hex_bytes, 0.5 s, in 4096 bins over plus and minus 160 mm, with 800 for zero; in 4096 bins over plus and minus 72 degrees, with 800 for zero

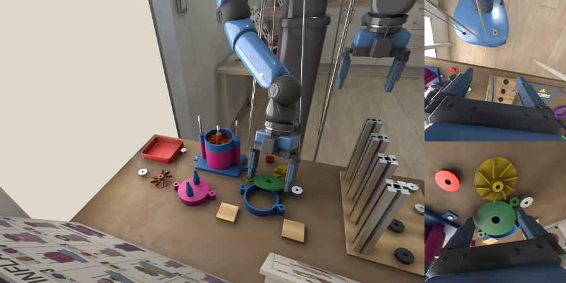R 113 434 399, -18 91 -37, 77 -11 -63, 94. L 360 247 524, 0 100 0, 93 0 -36, 94. Base. Camera 462, -5 60 80, 100 8 0

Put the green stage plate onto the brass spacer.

800800800800800800276800800800800800800000800800800
